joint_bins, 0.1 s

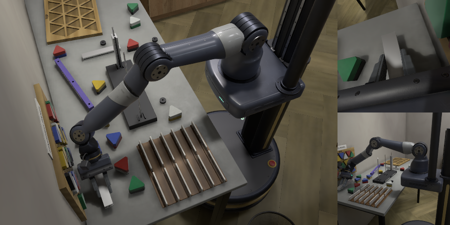R joints -6 88 33 50 65 70, 690 221 43, -1 70 -72, 100 1 -1, 30. Torso joints 587. Base. Camera 647 732 1167, -21 -53 -82, -92 38 -1

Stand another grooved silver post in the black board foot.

126 119 134 120 130 131 0 128 128 128 128
